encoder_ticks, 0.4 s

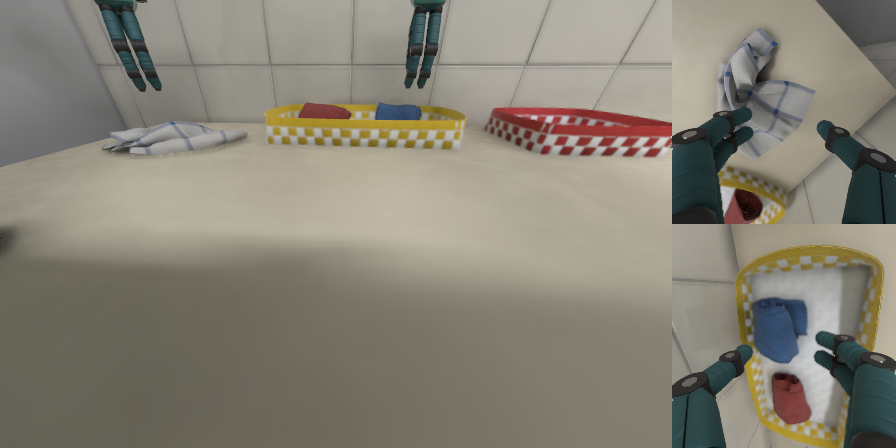R joints 133 37 -104 52 107 -70 -139, 720 -83 902, 29 -1 -96, -96 -1 -29, 67, tips 0 -43 145, 12 42 147, -12 41 147. L joints 109 74 -71 65 -87 91 51, 637 406 891, 8 2 -100, 81 57 8, 70, tips 0 45 146, 12 -42 147, -12 -42 147. Torso joints 360. Base. Head 6 34. Camera 180 9 899, 82 9 -56, 11 -99 0
3566,2465,860,2643,3267,1255,470,67,0,-43,145,12,42,147,-12,41,147,3289,2890,1243,2785,1055,3082,2633,70,0,45,146,12,-42,147,-12,-42,147,360,0,0,2048,2117,2436

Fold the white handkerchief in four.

3565,2465,860,2643,3268,1255,469,68,0,-43,145,12,42,147,-12,42,147,3275,2831,1234,2673,1053,3075,2740,54,0,36,146,12,-34,147,-12,-34,147,360,0,0,2048,2117,2436
